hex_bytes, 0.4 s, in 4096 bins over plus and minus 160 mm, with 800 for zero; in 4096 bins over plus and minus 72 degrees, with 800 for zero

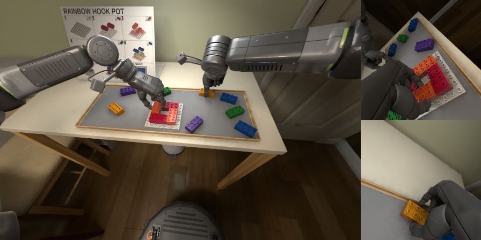R 107 349 423, 0 100 0, 31 0 95, 25, tips 15 19 124, 15 75 126, 6 44 74, -10 41 66, -21 39 60. L -101 340 321, 2 100 5, -99 1 11, 15, tips 15 -26 124, 16 -67 125, 7 -45 62, -10 -43 56, -22 -42 51. Base. Head 6 39. Camera 1199, -2 80 61, 100 3 0

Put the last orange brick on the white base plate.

800800800800800800BD28008008008008008008008008008008008008008008008047FC82A800800800FFF800800800800800800800800800800800800800800800800800800800800
